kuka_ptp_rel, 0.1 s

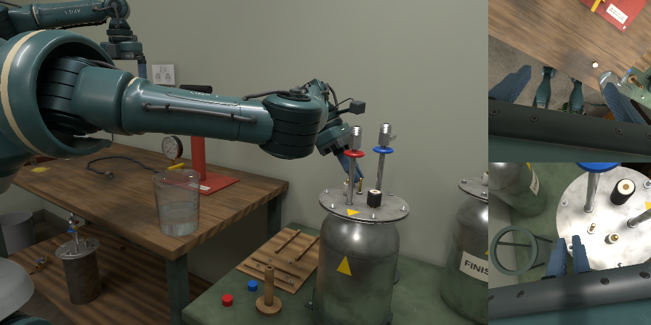R joints 60 74 -56 81 48 -106 -75, 410 -629 993, -17 -54 -83, -96 28 2, 10. L joints 119 12 -97 72 -63 98 -120, 484 27 1175, 0 0 -100, 0 -100 0, 110. Torso joints 413. Base. Camera -317 -609 1231, 91 31 -29, 32 -95 0

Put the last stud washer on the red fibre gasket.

R: PTP_REL {A1 -0.44, A2 -0.03, A3 -0.11, A4 0.03, A5 0.07, A6 0.40, A7 0.35}
R: GRIP(0.0)
L: PTP_REL {A1 -0.02, A2 -0.06, A3 -0.01, A4 -0.09, A5 -0.01, A6 0.01, A7 -0.03}
